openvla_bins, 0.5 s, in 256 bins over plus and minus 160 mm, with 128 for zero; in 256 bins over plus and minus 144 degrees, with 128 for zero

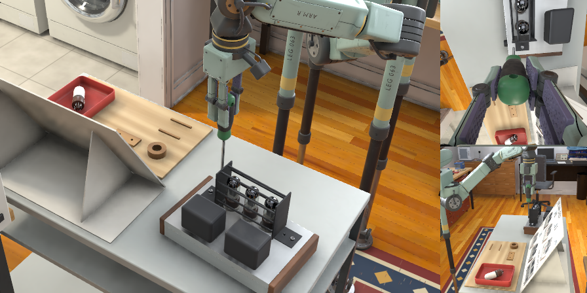R 11 -69 1276, -4 76 65, -67 46 -58, 31. Base. Camera 1037, 4 -76 -65

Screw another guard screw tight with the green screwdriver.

113 145 130 129 114 116 41 128 128 128
